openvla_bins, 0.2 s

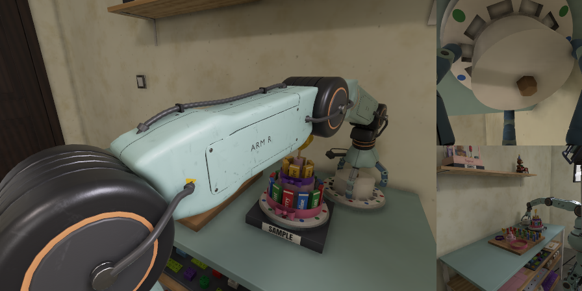R 478 126 745, 20 85 49, 72 -47 52, 135, tips 0 -72 146, 72 41 143, -62 36 146. Base. Camera 1286, 0 -94 -34

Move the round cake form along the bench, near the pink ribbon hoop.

131 135 112 123 128 133 218 128 128 128 126 127 129 128 128 128 128 128 128
